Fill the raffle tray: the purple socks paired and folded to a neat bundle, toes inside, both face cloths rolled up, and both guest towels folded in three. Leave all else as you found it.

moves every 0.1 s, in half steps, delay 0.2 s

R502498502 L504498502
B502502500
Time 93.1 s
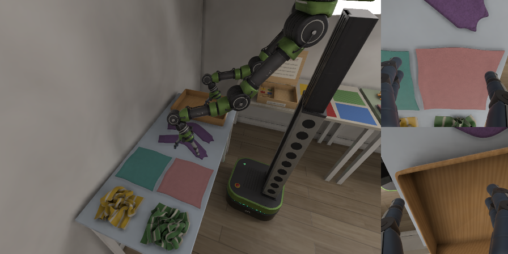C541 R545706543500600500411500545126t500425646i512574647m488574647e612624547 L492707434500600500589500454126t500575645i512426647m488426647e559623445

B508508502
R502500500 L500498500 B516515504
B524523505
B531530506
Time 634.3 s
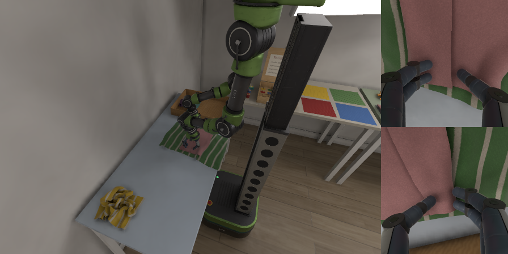C541 R502732512489599504408489537026t500478645i512521647m488521647e568635511 L497732464488599505592513463038t500529646i512473646m488473646e542636412

Lt500500499
hold
hold
hold
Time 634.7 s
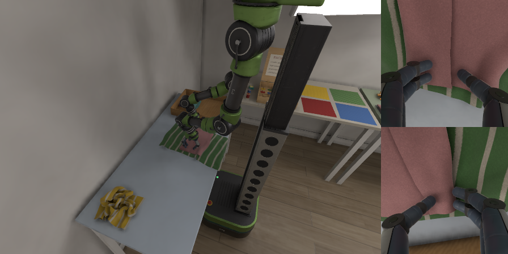C541 R502732512492600503408491537026t500477645i512521647m488521647e566634511 L498732464490599504592511463038t500529645i512473646m488473646e541636413

hold
L498496500503500508500
L498490500504498514500
Rt500501500 L494490501506498513500
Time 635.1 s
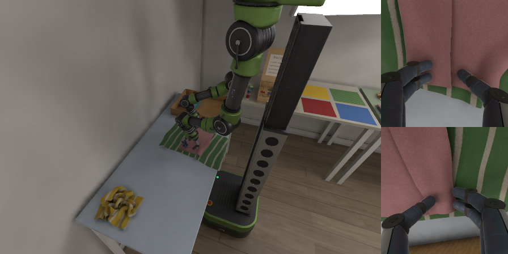C541 R502732512492600503408492537027t500477645i512521647m488521647e566634511 L497732465489599504592512463038t500529645i512473646m488473646e541636413

L490494503503500510500
L487500506500500500500
L487504506497500492500
L488508503494500485500
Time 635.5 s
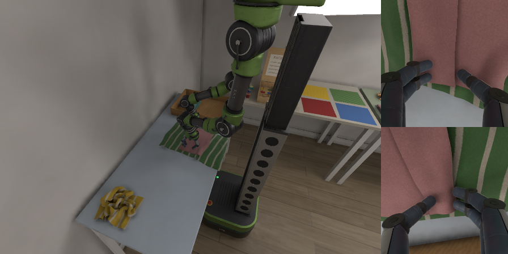C541 R502732512492600503408491537026t500478645i512521647m488521647e566634511 L496731465484598506592518464038t500529645i512473646m488473646e542636412

L494508503494500483500
L498504500494500487500
hold
hold
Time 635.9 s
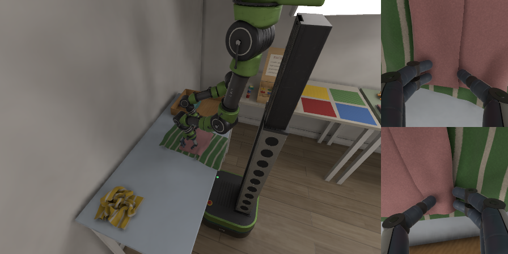C541 R502732512492600503408492537026t500478645i512521647m488521647e566634512 L494733466492600503593508464038t500529645i512473646m488473646e537635417

hold
hold
hold
R504500500502500502500t500504500i500495500m500495500 L504500500500500502500t500496500i500504500m500504500
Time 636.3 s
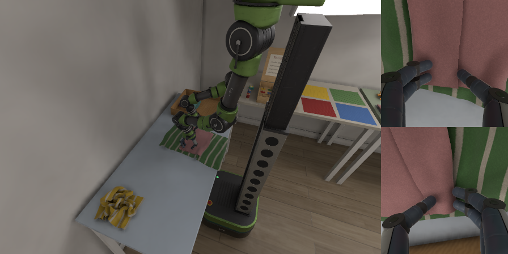C541 R502732512492600503408491537026t500478645i512521647m488521647e566634511 L494733465493600502593507463038t500529645i512473646m488472646e536635417

R510500497 L506500499
R512500497502498504500t500505500i500495500m500495500 L510498499502500504500i500505500
R511498495503498506500t500505500i500495500m500495500 L510498497t500496500i500505500m500504500
R511498495503500508500t500504500i500495500m500495500 L511500495502500504500i500505500m500504500
R511500495503500510500t500505500i500495500m500495500 L509500495t500496500i500505500m500504500
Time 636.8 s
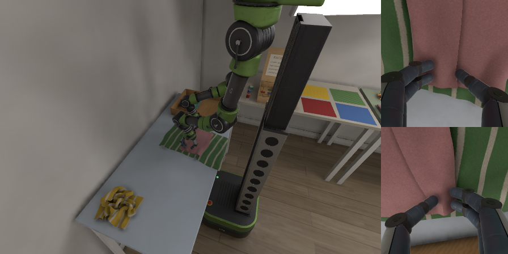C541 R503732512491599504407490537016t500483645i512516647m488516647e569635511 L495733466492600503593508463031t500525645i512477646m488476646e538636416

R512500497506500513500t500504500i500494500m500495500 L510500497503500506500t500496500i500505500m500504500
R512500497506500517500t500504500i500494500m500495500 L510498497503500508500t500496500i500505500m500504500
R512500497508500519500t500505500i500494500m500494500 L512498497503500510500t500496500i500505500m500504500
R511500495506500517500t500505500i500494499m500494499 L513498494503500512500t500496501i500505500m500504501
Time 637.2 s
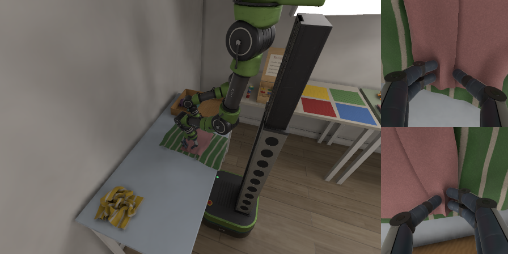C541 R505732511485599506408483536005t500488645i512510647m488511647e576636510 L496733465490599504592511464022t500520645i512482647m488480646e540636414

R508500497505500511500t500506500i500493499m500493499 L511500495506500513500t500496501i500505500m500504501
Rt500501499i500493499m500492499 L511500495506500517500t500495500i500505500m500505500
R502500500i500495499 L511500495508500519500t500494500i500505500m500506500
Rt500508497i500494497m500494497 L511500495508500519500t500494500i500505500m500506500
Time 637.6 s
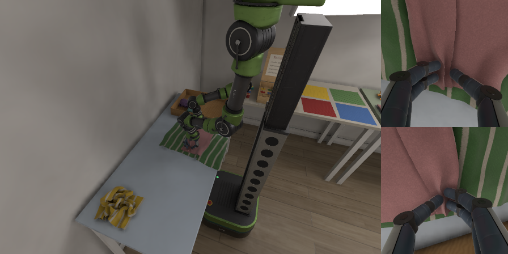C541 R506732511476597510410474535001t500490647i512507648m488509648e581636510 L498732464483598507591519464012t500515646i512487647m488485647e545636409

Rt500515494i500490495m500491495 L510500497508502515500t500494500i500506500m500506500
Rt500520491i500486493m500486493 L506500497505500511500t500494499i500507499m500507499
Rt500520490i500485492m500485492 Lt500493499i500508499m500507499
Rm500485493 L502500500500500504500t500498499i500508499m500508499
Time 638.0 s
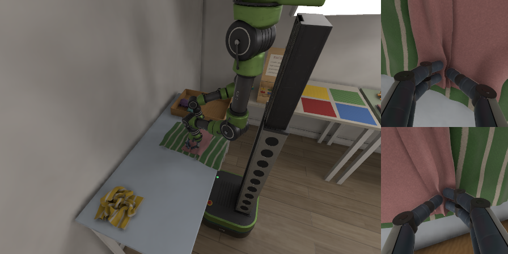C541 R506732511476596510410473535000t500490646i512506648m488507648e582636510 L499732464473596511589529465003t500510646i512491648m488490648e549636404

Rt500519491 L502500500t500496498i500504498m500504498
Lt500489496i500509496m500509496
Lt500483493i500513494m500513494
Lt500480490i500516492m500517492
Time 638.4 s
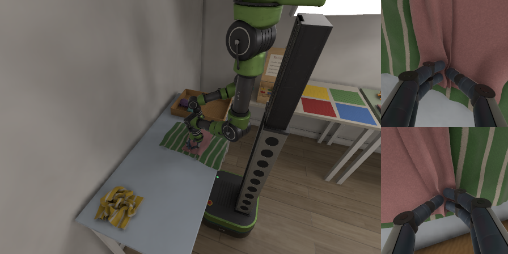C541 R506732511476596510410474535000t500490646i512506647m488506647e582636510 L499732464470595512588532465001t500511647i512493648m488491648e550636404

hold
hold
R502494500501500506500 L500496498500500502500
R502490500503500510500 L496488498502500504500
R498484500504500514500 L488482501503500508500
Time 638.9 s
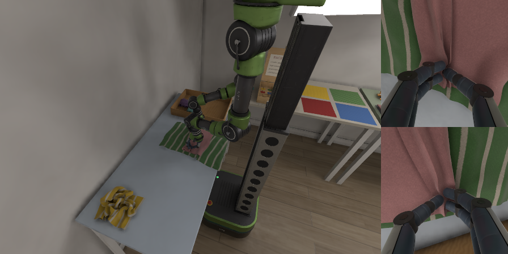C541 R506732511475596510410473535000t500490646i512506647m488506647e582636510 L499732464470595512588532465000t500507646i512493648m488492648e550636403

R496480500506500515500 L480478504503500510500
R490478503506500519500 L473476509506500513500
R488480503508500521500i500484493 L467478514506500515500
R489484505508500521500 L463482514506500517500
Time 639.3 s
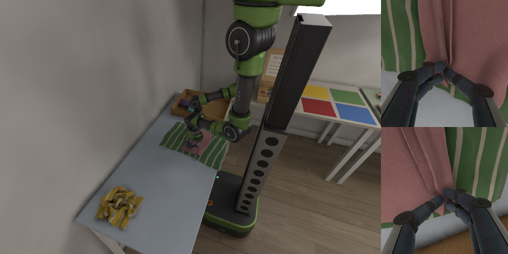C541 R505729511468594513413466535000t500491646i512507647m488507648e587636510 L497729464466593513587536466000t500507645i512494647m488492648e551636402

R489488505508500521500 L460486517508500521500
R491492505509500525500 L460492517509500523500
R492494503509500527500 L461498514511500527500
R496500502511500527500 L469504512511500527500
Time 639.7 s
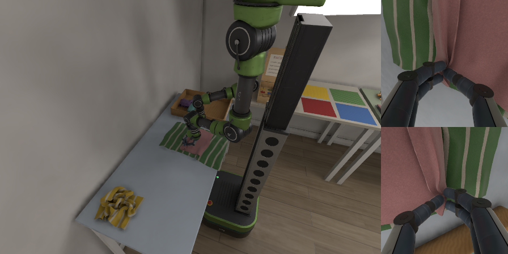C541 R502727512457589517418453533000t500491646i512507648m488507648e593636510 L490726467457588517582547467000t500507645i512494647m488492648e551636402

R498504500511500527500 L481508508511500529500
R502512498511500529500 L492512503511500529500
R506514497509500527500 L502514500511500527500
R508512497506500519500 L506510497
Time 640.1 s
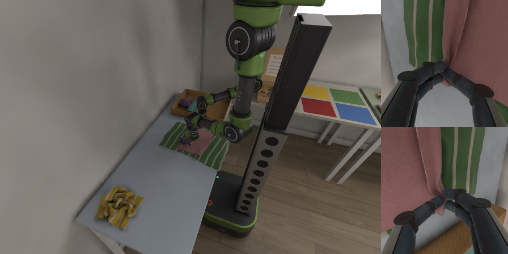C541 R501727513443579522426439529000t500491646i512507648m488507648e598636511 L484727470443579522574561471000t500507645i512494647m488492648e552636400

hold
hold
L502500498500500502500
hold
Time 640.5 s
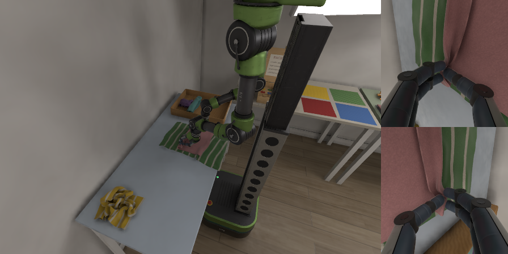C541 R501728512436572525433431527000t500492646i512507648m488507648e601635512 L484728470436573526568569473000t500506645i512494647m488492648e553636398

hold
hold
R498502502502500502500 L496502502500500502500
R492506503502500504500 L492506503501500506500
R491510505503500506500 L489510505503500506500
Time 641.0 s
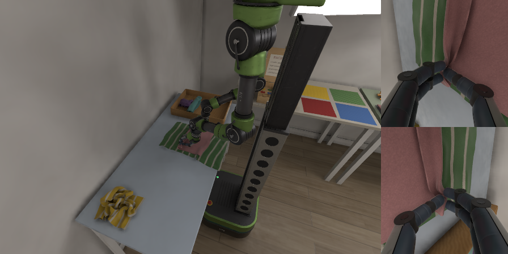C541 R501729512435572525433431527000t500492646i512507648m488507648e601635512 L484729469436572526567569473000t500506645i512494647m488492648e553636398

R490512503503500506500 L490512503503500506500
R494512503 L494512503
R500510500 L500510500
R508506497502500502500 L506506497500500504500
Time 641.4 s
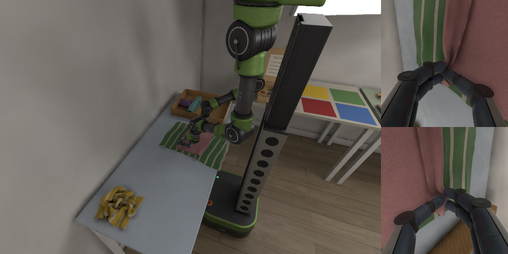C541 R500730513433570526435428526000t500492646i512507648m488507648e599636511 L482730470433570526565572474000t500506645i512494647m488492648e552636400

R513502494502500504500 L511502495
R517502494503500506500 L517502492503500506500
R519500492 L519500492503500506500
R519500494 L519500492
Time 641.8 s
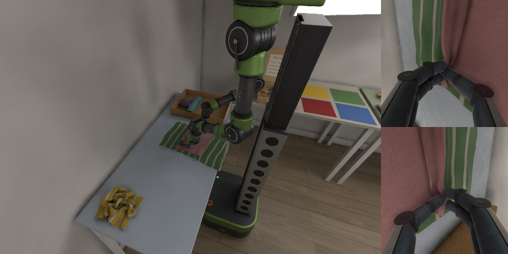C541 R501731513432568527436427525000t500492646i512507648m488507648e600635512 L483731470432569527564573474000t500506645i512494647m488492648e553636399

R519500494500500502500 L519500492
R515500494 L517500494
R515500494 L515500494
hold
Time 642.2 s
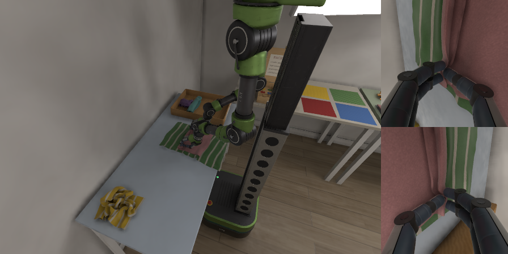C541 R503731512431567527438426525000t500492646i512507648m488507648e603635513 L486732469431567527562574475000t500506645i512494647m488492648e554636396

hold
hold
hold
hold
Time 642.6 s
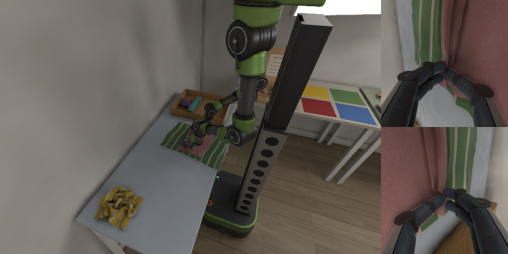C541 R505732511431567527438426525000t500492646i512507648m488507648e604635513 L488732468431567527562574475000t500506645i512494647m488492648e554635395

hold
hold
hold
hold
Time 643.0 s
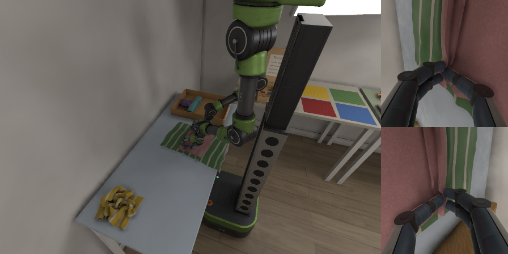C541 R505732511431567527438426525000t500492646i512507648m488507648e604635513 L488732468431567527562574475000t500506645i512494647m488492648e554635395

hold
R500492500502500504500 L498490500502500504500
R498484500503502508500 L496484500503500508500
R494480503506502513500 L494478499506500513500
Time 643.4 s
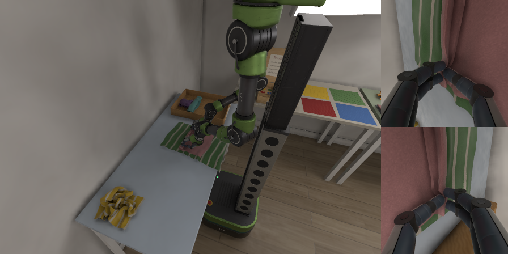C541 R505732511431567527438426525000t500492646i512507648m488507648e604635513 L488732468431567527562574475000t500506645i512494647m488492648e554635395

R491478505508500517500 L490478501506500517500
R491480507508500521500 L488480501508500521500
R493484507508500521500 L488486501508500521500
R495490507506500519500 L492490499508500519500
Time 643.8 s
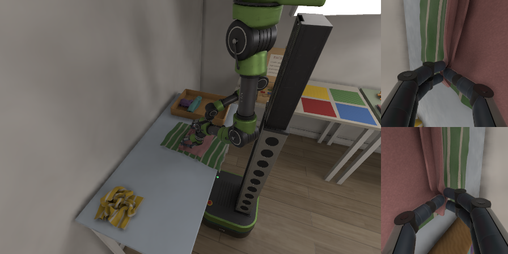C541 R503728512426560530444420522000t500492645i512507648m488507648e606634514 L486728468426560529556580478000t500506645i512494647m488492648e555635393

R496494504506500515500 L494494499506500515500
hold
hold
hold
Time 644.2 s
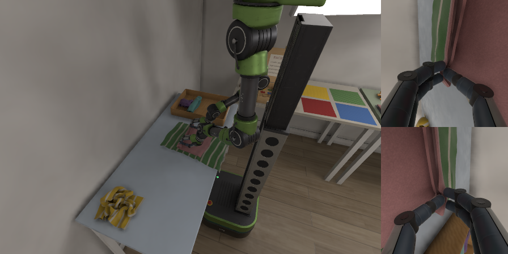C541 R502726513420551532453414519000t500492645i512507648m488507648e608634515 L484726469420551532547586481000t500506645i512493647m488492648e555635391

hold
R498508502499500494500 L500508498498500496500
R496516504497498490500 L498514498495498491500
R496518504494498487500 L498518498494498487500
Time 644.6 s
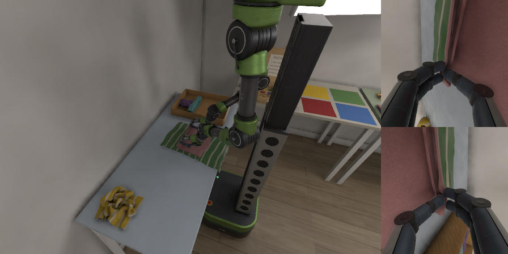C541 R502727513420551532453414519000t500492645i512507648m488507648e607634515 L484727469420551532547586481000t500506645i512493647m488492648e555635392

R500518504494500485500 L500518498494498483500
R504514502494500485500 L504514496494500485500
R508512497494500487500 L507512495494500487500
R511508495495500489500 L511508495495500491500
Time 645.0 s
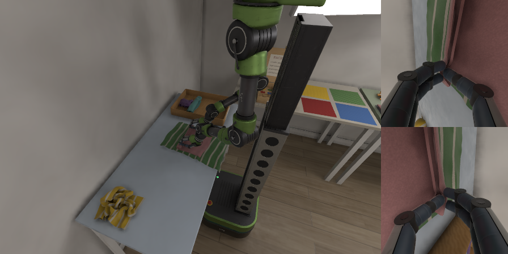C541 R502730514424558530446418521000t500492645i512507648m488507648e605635513 L484730469424558530554581479000t500506645i512493647m488492648e554635394

R513506494 L513506494497500492500
R515502494497500494500 L513502494497500492500
R515502494499500494500 L516502496
R515500492499500492500 L516500496497500494500
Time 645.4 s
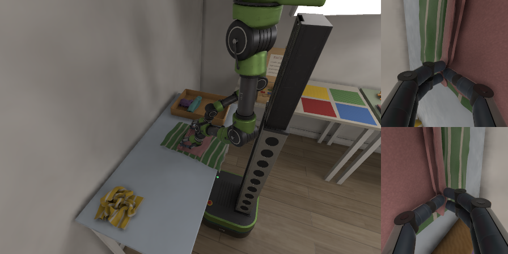C541 R504731513427562528442422523000t500492645i512507648m488507648e605635513 L486731468427562529558578477000t500506645i512493647m488492648e555635394

R513500492 L516500496497500494500
R513500492497500494500 L514500496497500494500
R511502495497500494500 L512500497497500494500
R507500495
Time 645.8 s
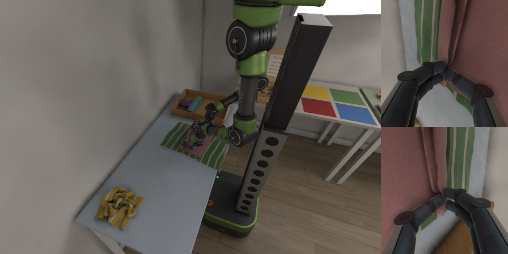C541 R506731511429565528439424523000t500492645i512507648m488507648e605635514 L488731467429565528561576476000t500506645i512494647m488492648e555635394

R504500498 L506500499
hold
hold
hold
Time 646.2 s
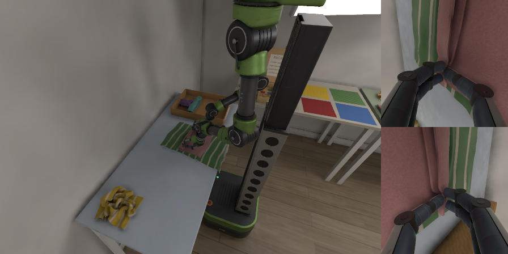C541 R507731511431567527438425524000t500492645i512507648m488507648e606634514 L490731467431567527562575475000t500506645i512494647m488492648e555635393

R496496500497502492500i500485493m500486493 L494496503497500492500t500484492i500515493m500515493
R490492503494502485500t500507496i500494496m500495496 L487492506494500485500t500494496i500505496m500506496
R483490506491502475500t500489500i500512499m500513499 L481492508491500477500t500513500i500487499m500488499
R481494508489502471500t500476500i500522499m500519499 L479494508489500471500t500524500i500481499m500477499
R483496506486500469500t500473501i500523500m500524500 L483496506488500469500t500528501i500477500m500477500
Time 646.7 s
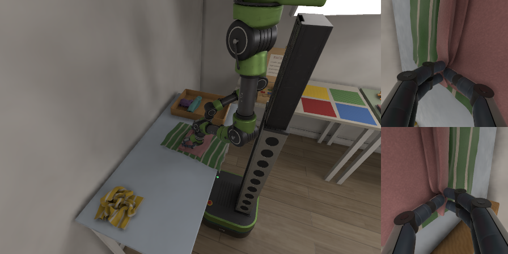C541 R505731511436572526433431527001t500491645i512508647m488509647e603635512 L488731468436572526567569473000t500508644i512491646m488490647e554636396

R487498506489500471500t500482500i500518500m500518500 L487496506489500471500t500518501i500482501m500484500
R496500502489500475500t500487500m500510500 L494498503491500475500t500510500i500490500
R502502500492500479500t500488501i500504500 L500500500492500479500t500508501
R504502500494500483500t500488501m500501500 L502500498492500483500t500508501
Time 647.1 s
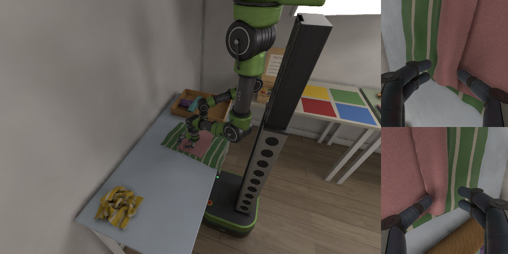C541 R503730512449584520423445531044t500471644i512532647m488532647e595636510 L485730469449583521578555469044t500530645i512469647m488468647e550636403

R504500500494500485500t500489501 L504500498494500485500
R502500500496500486500t500489501 L502500498495500489500t500506501
R502500500497500488500 L502500498495498491500t500506500
R502500500497500488500 L502498500495498491500t500505500
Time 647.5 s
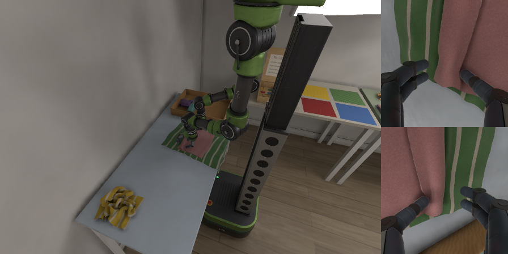C541 R503730512457589517418454533051t500465645i512533647m488533647e591636510 L485730469457589518582546467050t500534645i512467647m488467647e547636406

R504500500497500488500t500494501 L502498500495500489500
R504500500497500488500 L500498500495500489500t500502500
R502500500497500490500t500497501 L500498498495500489500
R500500500495500491500t500499501 L498498500497500488500t500500501
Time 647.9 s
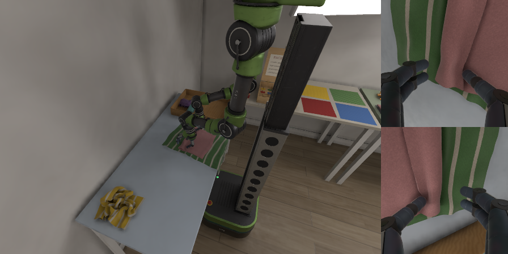C541 R503730512463592515415461534055t500461646i512533647m488533647e587636510 L486730469463592515585540466053t500538645i512467647m488467647e545636409

R500500502495500489500t500500501 L498498500497500488500t500499500
R496500502494500487500t500501500 L496498502494500487500t500497500
R494502503494500485500t500501500 L494500503494500485500t500497500
R492502503494500483500t500502500 L492500503492500483500t500497500
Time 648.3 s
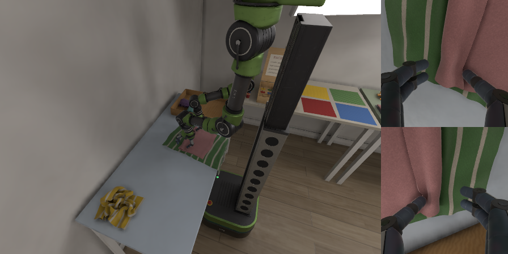C541 R503730512470595512412468535054t500462646i512533647m488533647e583636510 L485730469470594512588533465052t500537646i512467647m488467647e542636412

R490502503494500481500t500503500 L492502503492500479500
R490504503491500475500 L490504503491500475500
R490508503489500471500t500503499 L490506503489500471500
R492508503486500469500 L492508503488500469500
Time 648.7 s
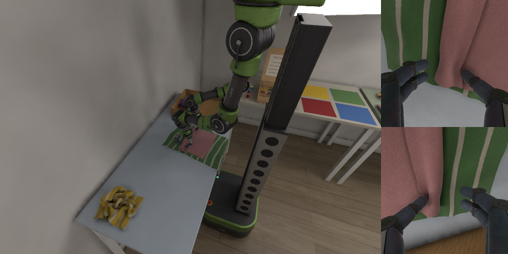C541 R501731513481598508409479536052t500464646i512533647m488533647e574636511 L484731469481598508591520464050t500534646i512467647m488467647e535635418

R494508503488500469500 L494508503488500469500
R496508502491500473500 L496508502489500473500
R498506500492500479500 L498506500492500479500
R500502500494500487500 L502502500494500487500
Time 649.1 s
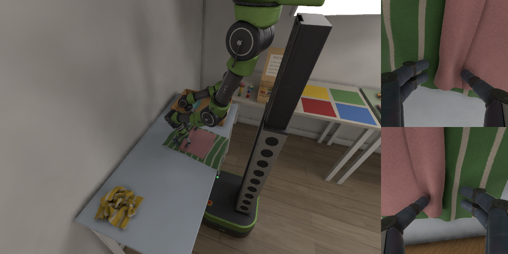C541 R500732513498600501407498537050t500466645i512533647m488533647e559632513 L483732470498600501593502463050t500534646i512467647m488467647e523631427

hold
hold
hold
hold
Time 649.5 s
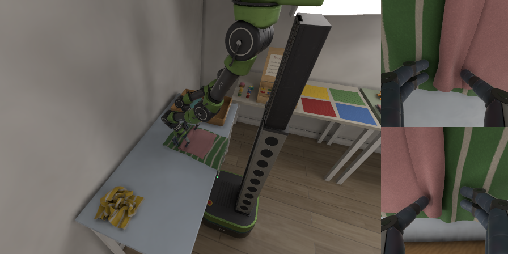C541 R500733513504600498407505537050t500466645i512533647m488533647e554630513 L483733470504600498593495463050t500534646i512467647m488467647e519629431

hold
R509498495500500498500t500505500i500494500m500495500 Lt500495500i500505500m500505500
R517498492 L504498498
R521498490t500505500i500494500m500495500 L506498497t500495500i500505500m500505500
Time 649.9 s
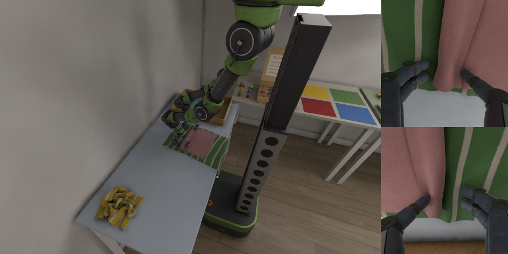C541 R501733513505600498407505537048t500467645i512532647m488532647e554630513 L483733470504600498593495463048t500533646i512468647m488468647e519629431

R521500490500500502500t500505500i500494500m500495500 L508498497t500495500i500505500m500506500
Rt500505500i500494500m500495500 Lt500495500i500505500m500505500
R508500497t500505500i500494500m500495500 Lt500495500i500505500m500505500
Rt500505500i500494500m500495500 L500500500t500495500i500505500m500506500
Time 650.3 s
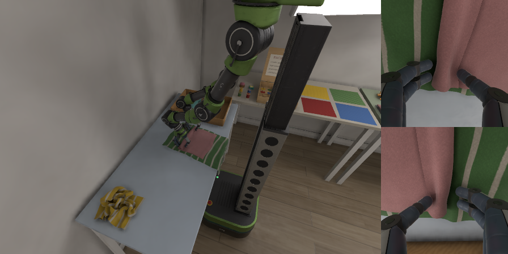C541 R504733512505600498407505537034t500474645i512524647m488526647e558632513 L484733470504600498593495463034t500527646i512475647m488475647e519629430

R500500500t500504500i500494500m500495500 Lt500495500i500505500m500506500
R500498500502500502500t500505500i500494500m500495500 L498498500500500502500t500494500i500505500m500506500
R500498500503500506500t500505500i500494500m500495500 L500498500501500506500t500494500i500505500m500506500
R502496500503500508500t500505500i500494500m500495500 L502496498503500510500t500494500i500505500m500506500
